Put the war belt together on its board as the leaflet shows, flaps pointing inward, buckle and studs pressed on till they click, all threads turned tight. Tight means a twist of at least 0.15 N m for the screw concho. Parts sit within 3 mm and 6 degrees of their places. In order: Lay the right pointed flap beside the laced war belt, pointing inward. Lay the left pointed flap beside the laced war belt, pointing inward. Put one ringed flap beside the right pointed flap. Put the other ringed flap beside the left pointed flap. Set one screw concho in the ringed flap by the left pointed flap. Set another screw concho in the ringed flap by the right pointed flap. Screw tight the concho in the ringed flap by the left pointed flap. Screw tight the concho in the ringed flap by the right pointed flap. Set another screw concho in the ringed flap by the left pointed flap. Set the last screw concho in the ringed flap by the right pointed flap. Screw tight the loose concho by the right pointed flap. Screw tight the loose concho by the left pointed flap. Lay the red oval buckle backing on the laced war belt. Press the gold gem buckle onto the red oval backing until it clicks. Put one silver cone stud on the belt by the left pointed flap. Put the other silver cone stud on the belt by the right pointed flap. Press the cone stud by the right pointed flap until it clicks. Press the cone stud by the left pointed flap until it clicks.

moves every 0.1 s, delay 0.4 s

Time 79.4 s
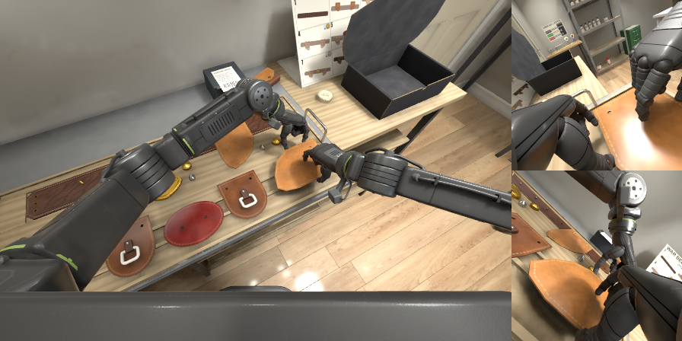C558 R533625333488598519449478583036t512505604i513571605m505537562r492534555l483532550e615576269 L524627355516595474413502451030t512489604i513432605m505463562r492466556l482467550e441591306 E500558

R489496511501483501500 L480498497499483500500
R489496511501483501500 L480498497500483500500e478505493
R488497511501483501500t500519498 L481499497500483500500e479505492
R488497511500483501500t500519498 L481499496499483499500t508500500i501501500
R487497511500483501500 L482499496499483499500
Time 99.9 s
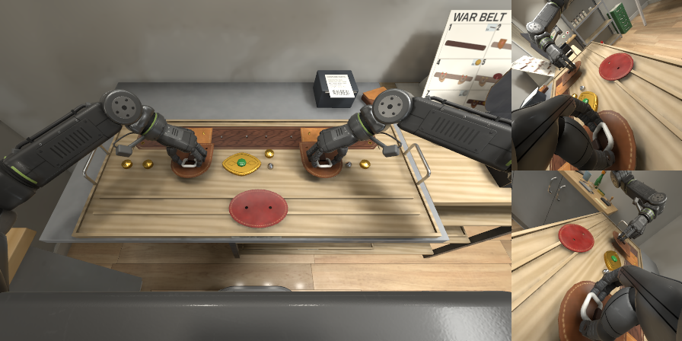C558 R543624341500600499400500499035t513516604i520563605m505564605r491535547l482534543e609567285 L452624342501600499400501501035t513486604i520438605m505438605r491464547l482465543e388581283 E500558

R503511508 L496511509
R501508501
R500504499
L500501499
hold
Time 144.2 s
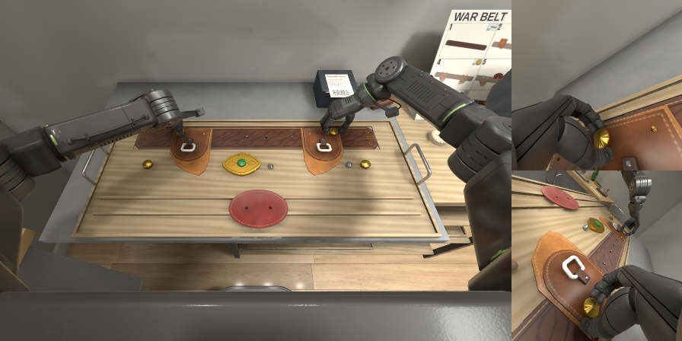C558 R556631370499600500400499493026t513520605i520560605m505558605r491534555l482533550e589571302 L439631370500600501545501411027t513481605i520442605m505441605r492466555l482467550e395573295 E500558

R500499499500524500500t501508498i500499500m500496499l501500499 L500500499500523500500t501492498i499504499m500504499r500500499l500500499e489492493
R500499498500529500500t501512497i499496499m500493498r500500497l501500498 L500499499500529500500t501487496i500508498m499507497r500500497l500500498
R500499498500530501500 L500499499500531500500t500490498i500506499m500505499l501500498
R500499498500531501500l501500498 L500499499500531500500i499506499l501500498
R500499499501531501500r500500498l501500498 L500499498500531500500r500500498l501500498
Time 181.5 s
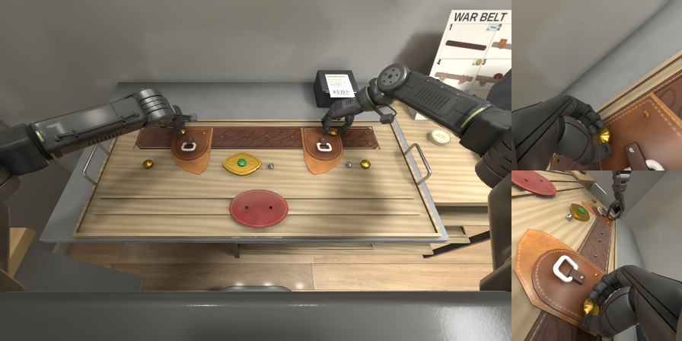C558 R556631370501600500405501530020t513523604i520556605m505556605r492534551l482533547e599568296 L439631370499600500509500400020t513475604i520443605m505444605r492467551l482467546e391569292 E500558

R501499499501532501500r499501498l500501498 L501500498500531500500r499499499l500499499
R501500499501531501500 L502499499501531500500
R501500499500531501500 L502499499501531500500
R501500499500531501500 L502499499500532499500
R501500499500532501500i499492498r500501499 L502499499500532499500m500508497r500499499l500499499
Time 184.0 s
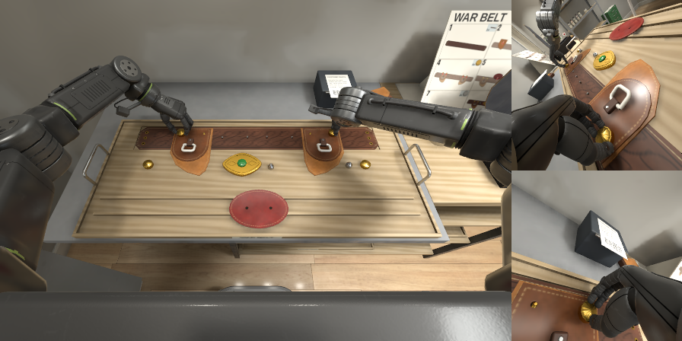C558 R557631370500600501547499588010t504528603i520550604m505552605r492536548l482535544e598565297 L439632371500600500400500509019t516477605i521443605m504447605r492464547l482465543e407571304 E500558

Rt508487502i501513502m500511501r500498506l500498505 Lt500501500i500498500m500498500
Rt508486502i500514502l500499504 Lt499501500i500497500m500497500
Rt507486503i500506501r500500503l501499503 Lt500502500i500497500m500497500
Rt507485502m500501500r500500502 Lt498506500i500494500m501492500r500501503l500502502
Rt503494501i500499500 Lt497506499i499497500m501493500l500501502
R499499498t499501500 Lt497504500m501495500r500501506l501502505
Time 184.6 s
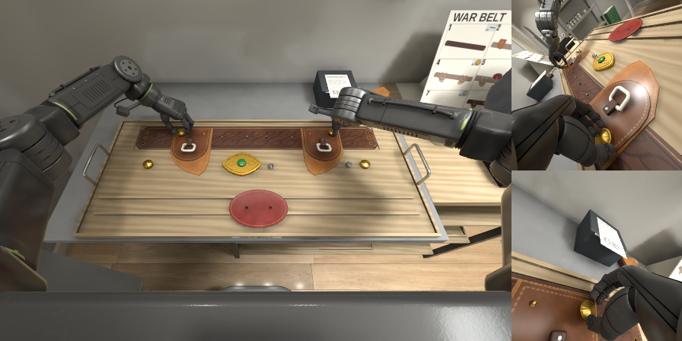C558 R557631371500600501547499588025t509524602i520562605m506562605r492534553l482533548e598565298 L439631371500600500400500509025t517480605i521441606m503445605r492464547l482465543e406571304 E500558

Rt497504500 Lt498501500m501498500r500501504l500500503
Ll500500502
R500498499 L500498498r500500502l500500501
R500497499 L500497499r500500502l500500501
R500496499 L500496499l500500501
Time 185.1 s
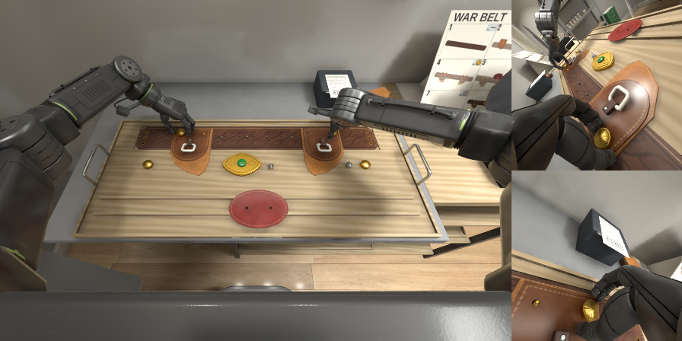C558 R556632370500600501547499588037t514513605i520563606m506563605r492534555l482532550e598565298 L439632370500600500400500510036t514485605i520437606m505437605r492466552l482467547e406571304 E500558

R500493499 L500493498r500500502l500500501
R500489499 L501488498e498491501
R500484499 L501483498e496487501
R500480499 L500479498l501500501e496486502
R500481499 L500481498e497489501
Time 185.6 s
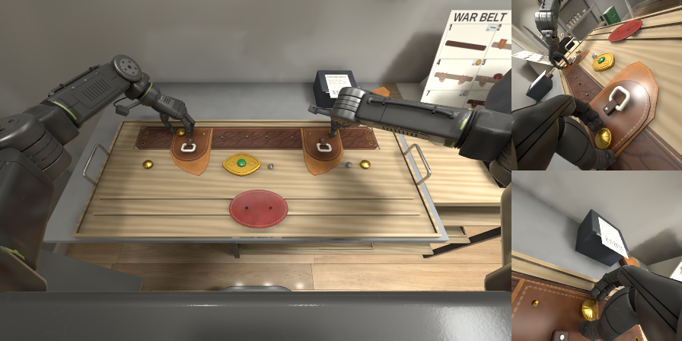C558 R556630370500600500547500588036t513515605i520563606m506563605r492534555l482532550e598564298 L439630370500600500400500510036t513485605i520437606m505437605r492466555l481466548e406571304 E500558

R500487499
L500494499l500501501
hold
hold
hold
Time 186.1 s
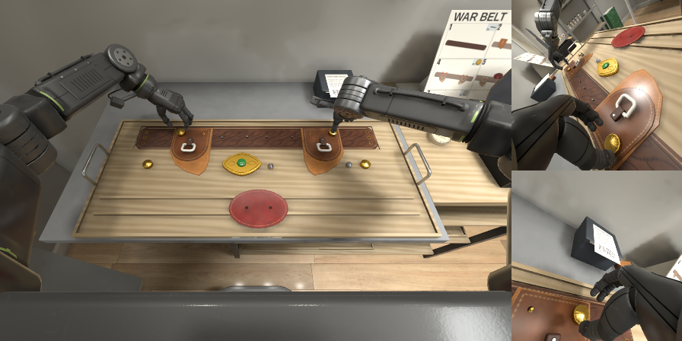C558 R556624370500600501547499588036t513515605i520563606m506563605r492534555l482532550e599562297 L439624370500600500400500510036t513485605i520437606m505437605r492466556l482466549e404566304 E500558

L500501498501492500500t499501500i500498500m500499500
L500504497501484500500
L499506497501479500500
R500499498 L499506498500477500500
L500506499500476500500
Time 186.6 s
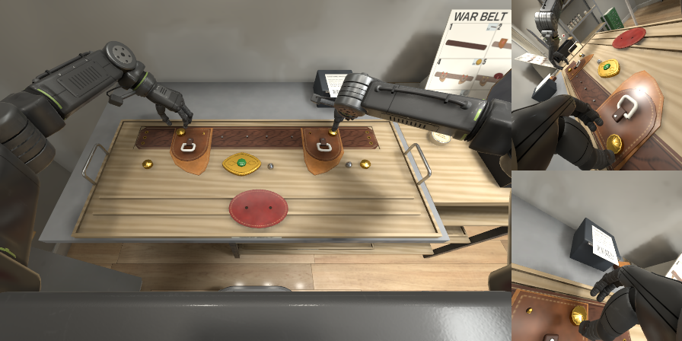C558 R556623370500600500547500588036t513515605i520563606m506563605r492534555l482532550e599561297 L439623370500600500400500508036t513485605i520437606m505436605r492466556l482467550e403566304 E500558

L501506499500475499500
L500507498500475499500e486497489
L500507498501476499500
L500507498501476500500
L500507499500476500500
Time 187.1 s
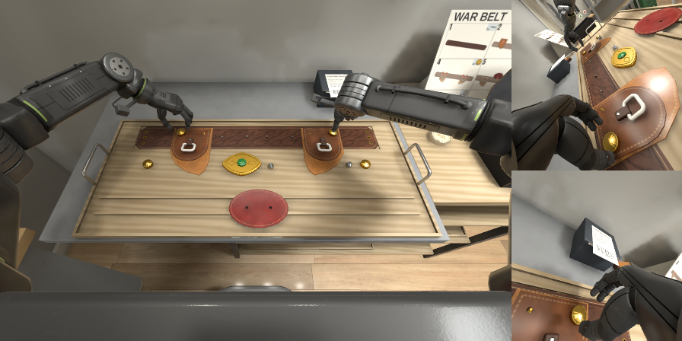C558 R556623370500600500547500588036t513515605i520563606m506563605r492534555l482532550e599561297 L439626370499600500403499476038t512486605i520435606m505436605r492466556l482467550e395566298 E500558

L500506499500476500500
L501506499500477500500t500496500i500504500m500503500
L501505498501483500500t500493500i500506500m500505500
L501504498i500506500m500505500
Lt500494500i500506500m500505500
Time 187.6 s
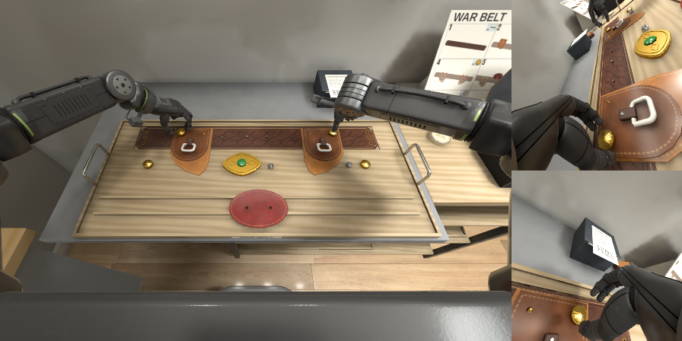C558 R556623370500600500547500588036t513515605i520563606m506563605r492534555l482532550e599561297 L439630370499600500419499441038t512486605i520435606m505436605r492466556l482467550e390565294 E500558

Lt500494500i500507500m500505500
Lt500499500i500507500m500505500
Lt500500499i500502499m500505500
L500500499t500492498i500504498m500502499
L500500499500502500500t501484496i499507498m500504498r500500498l500500498
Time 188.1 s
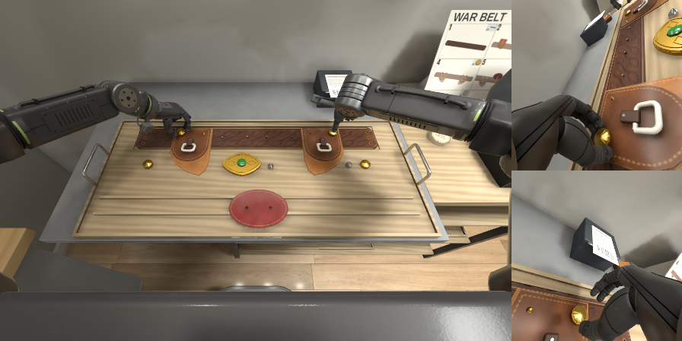C558 R556623370500600500547500588036t513515605i520563606m506563605r492534555l482532550e599561297 L439631370499600500427500432024t513479605i520443606m505443605r492466556l482467550e389564293 E500558

L500500498500510499500t502477493i498510497m500507496l501500498
L500499499500518499500i498511497m500508497r500500497
L500499499500525500500l501499498
L500499499500528500500r500500498
L501499499500529500500t498480493m500508497r500500498l500500498
L501499498500530500500r500500498l500500498
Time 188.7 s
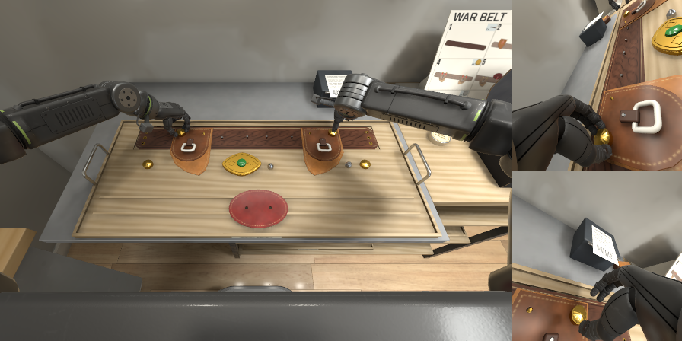C558 R556623370500600500547499588036t513515605i520563606m506563605r492534555l482532550e599561297 L439632370500600500423500436020t513477605i520445606m505444605r492466554l482467549e390565293 E500558

L501500498500530500500e524505518
L501500498500530500500t492480493r500500498l500500498
L501500498500530500500
L501500497500529500500t489480493i499513496m501506497r500500498l500499498
L501500496500521500500
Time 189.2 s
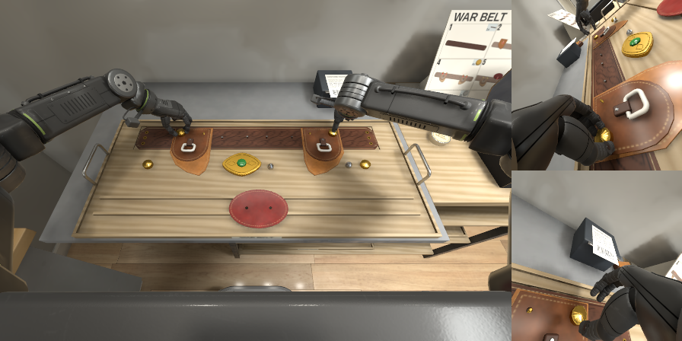C558 R556624370500600500547500588036t513515605i520563606m506563605r492534555l482532550e599561297 L439631370499600500404500471019t519476604i520444606m505446605r492466551l482467546e396569298 E500558

hold
Li499515495m501505498r500499499l500499499
hold
L501499496t492480493i499514496m501504499
hold
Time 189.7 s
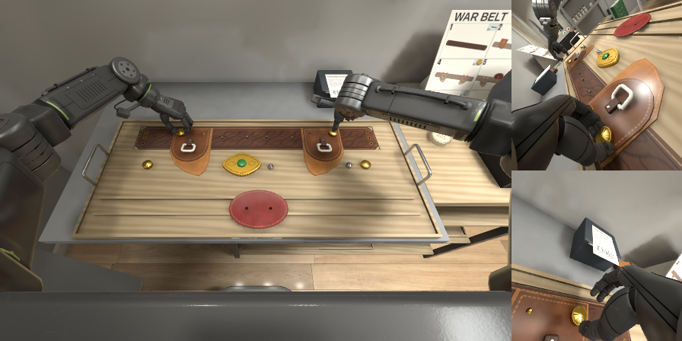C558 R556624370500600500547500588036t513515605i520563606m506563605r492534555l482532550e599561296 L439632370500600500400500506019t516476604i519443606m504447604r492466548l482466543e405570303 E500558

Lt495490497i499507498m500502499
Lt501500500i499500500m500500499
Lt501501500i499499500m500499500
L500499497t500501500i500498500m501498500
Lt500501500i500497500m500497501
Lt500502500i500496500m500497500
Lt499506499i500495499m500492500r500501503l500501503
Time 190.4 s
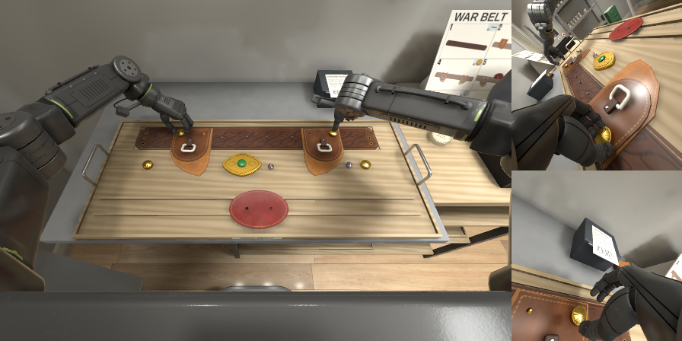C558 R556623370500600500547500588036t513515605i520563606m506563605r492534555l482532550e600561297 L439631370500600500400500509022t516478605i520443606m504447604r492465548l482465543e406570304 E500558

Lt498505499m501493500
Lt497503500i500498500l500502505
Lr500500504
Lr500500504l500500502
Ll501500501
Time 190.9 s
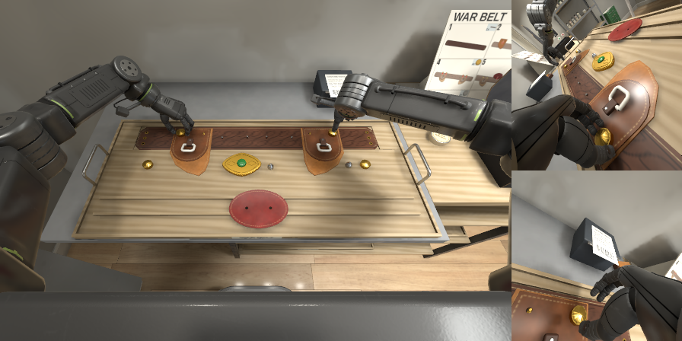C558 R556623370500600500547500588036t513515605i520563606m506563605r492534555l482532550e599561297 L439631370500600500400500509034t515484604i520437605m504438605r492466550l482466545e406570304 E500558

L500497499m500500501l501500501
L500496499r500500501
L500492498l500500502
L500488498
L500484498l500500501
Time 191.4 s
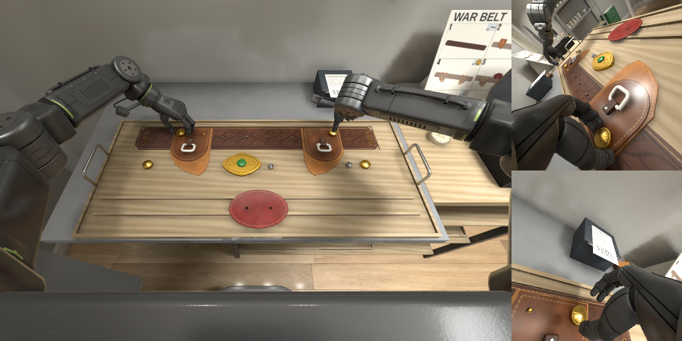C558 R556623370500600500547500588036t513515605i520563606m506563605r492534555l482532550e599561297 L439631370500600500400500509036t513485605i520436606m505437605r492466554l482467548e406570304 E500558

L501480498
L501481498
hold
L500493499
hold
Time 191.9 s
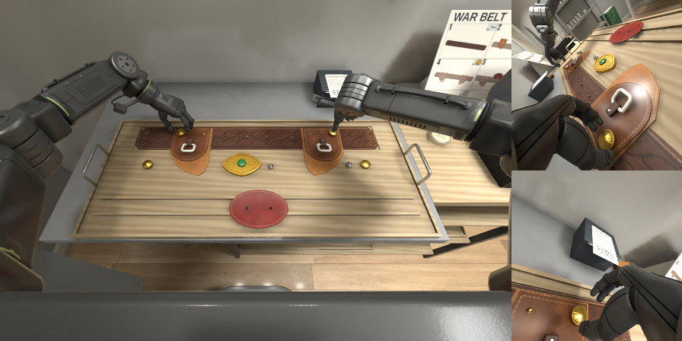C558 R556623370500600500547500588036t513515605i520563606m506563605r492534555l482532550e599561297 L439627370500600500400500509036t513485605i520436606m505437606r492466555l482467550e404568304 E500558

hold
hold
R502498495500495500500t500498500i500503500m500503500 L497498494500496500500t500502500i500498500m500498500
R505496490500490500500t500497500 L494496490500492500500t500503500i500497500m500497500e483495489
R509495484500484500500i500503500m500503500 L491495484500487500500
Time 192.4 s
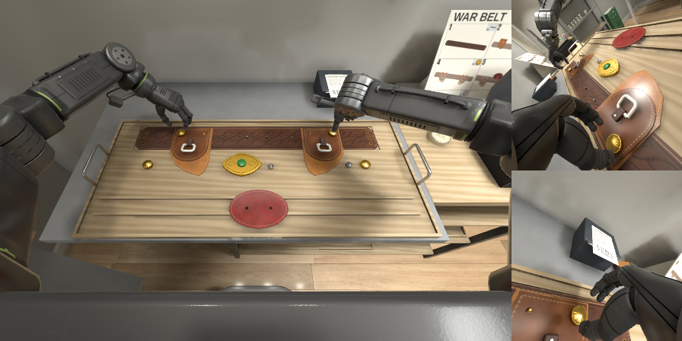C558 R556623370500600500547500588036t513515605i520563606m506563605r492534555l482532550e599561297 L439624370500600500400500509036t513485605i520436606m505437606r492466555l482467550e403566304 E500558

R512493480500479500500 L488493480500483500500
R513493478500476500500 L487493478500481500500
R514494478500475500500 L486494477500480500500
R514495478500475500500 L486495477500480499500
R514496478500475501500 L486496477500480499500
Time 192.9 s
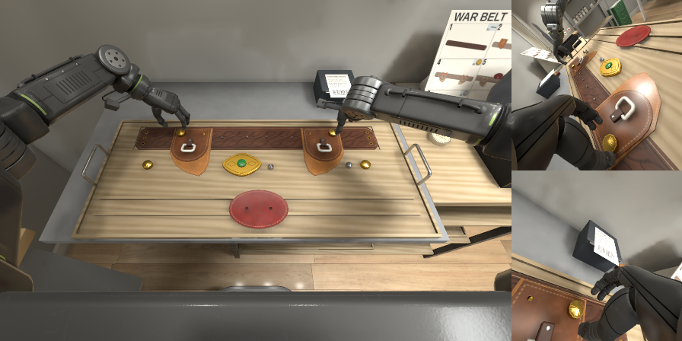C558 R559622366500600500533500594041t513512605i520566606m506566605r492534555l482532550e605560292 L436622367499600500400499497041t513487605i520434606m505434606r492466555l482467550e395564298 E500558

R514496478500475501500 L487496477500479499500
R513497477500475500500 L487497477500479500500
R514499477500475500500 L486498478500480500500
R514501478500475500500 L486500478500480500500
R514503478500475500500 L486503478500480499500
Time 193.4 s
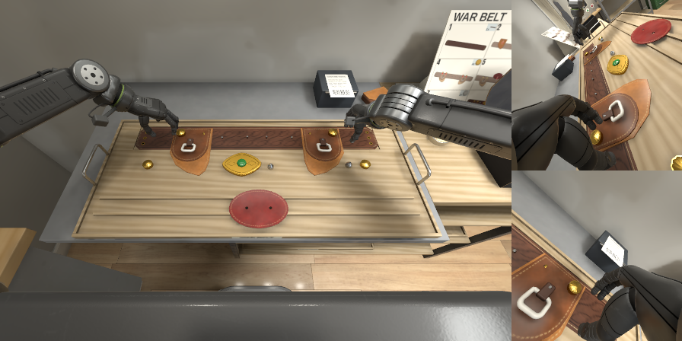C558 R564620358500600500498500600042t513512605i520566606m506567605r492534555l482532550e615558279 L431620358499600500405499468042t513487605i520434606m505434606r492466555l482467550e382562285 E500558

R513505478500475500500 L487505477500480499500
R513507478500475500500 L486507477500480499500
R513508479500476501500 L486508478500480500500
R512508481500478500500 L488507480500482500500
R510506484500482500500 L491506484500486500500
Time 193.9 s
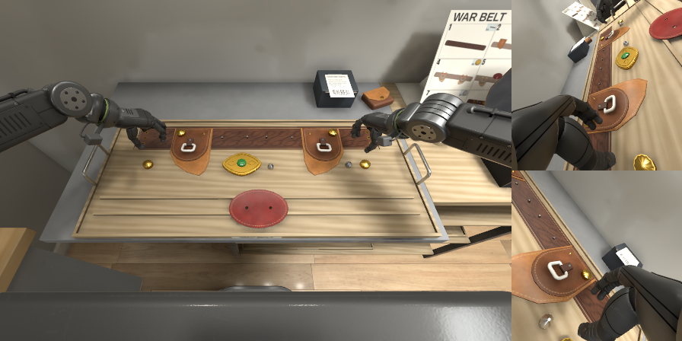C558 R570621349500600500463500593042t513512605i520566606m506567605r492534555l482532550e620556268 L425621349499600500418500442042t513487605i520434606m505434606r492466555l482467550e374559272 E500558

R507504490500488500500 L494504489500491499500
hold
hold
hold
hold
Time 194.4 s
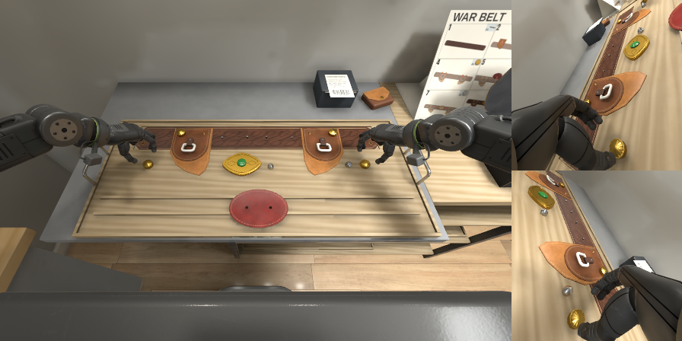C558 R574624342500600500438500578042t513512605i520566606m506567605r492534555l482532550e623556263 L420624342500600500434500425042t513487605i520434606m505434606r492466555l482467550e370558263 E500558

R500499498
R500504498 L500505499
R500513498500499500500e498500507 L499514499
R500519499 L499519499499499501500
R500519499 L500520499e503504508
R500516499 L500517499e503503508
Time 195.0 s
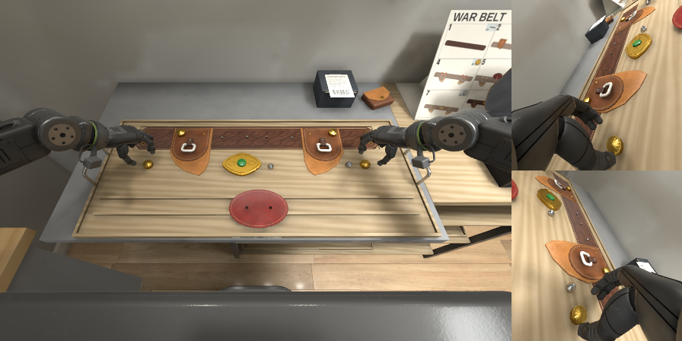C558 R574625342500600500436500577042t513512605i520566606m506567605r492534555l482532550e623556262 L420624342500600500435500424042t513487605i520434606m505434606r492466555l482467550e370558263 E500558

R500514499 L500513499500500500500e502501506
R500510499 L500510498
hold
hold
hold
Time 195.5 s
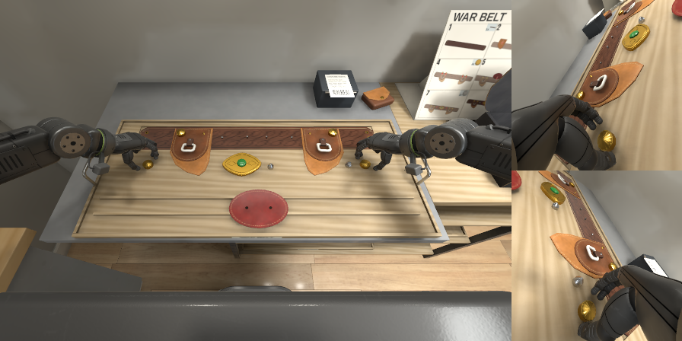C558 R574632341500600500436500576042t513512605i520566606m506567605r492534555l482532550e622556265 L420632342499600499436499423042t513487605i520434606m505434606r492466555l482467550e371559265 E500558

Rt500506500i500495500m500495500 Lt500494500i500505500m500505500
hold
Rt500506500i500494500m500495500 Lt500494500i500506500m500506500
Rt500505500i500494500m500495500 Lt500495500i500506500m500506500
Rt500505500i500494500m500495500 Lt500495500i500506500m500505500
Rt500505500i500494500m500495500 Lt500495500i500507500m500506500
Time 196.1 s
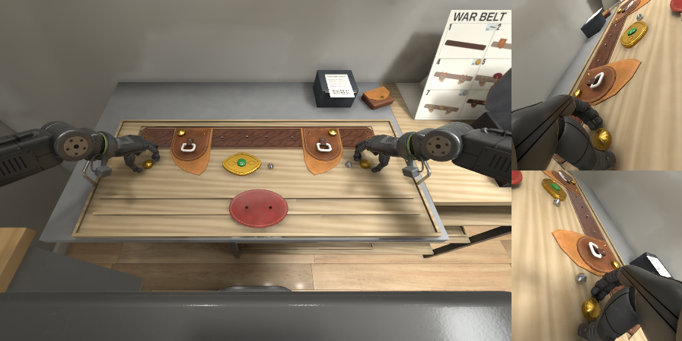C558 R574633342500600500436500577037t513514605i520564606m506564605r492534555l482532550e621557265 L420633342500600499436499424037t513485605i520436606m505436606r492466555l482467550e371559266 E500558

Rt500506500i500494500m500495500 Lt499495500i500507500m500506500
Rt500501500i500498500m500495500 Lt499500500i500507500m500501500
Rt500505499i500497499m500499500 Lt500494499i499503499m500502499
Rt501512497i499494498m499496498r500500499l500501499 Lt501487496i499505498m500505497r500500499l500500498
Rt502519494i499491497m499494497r500500497l500500498 Lt503480494i498507497m500508497r500500497
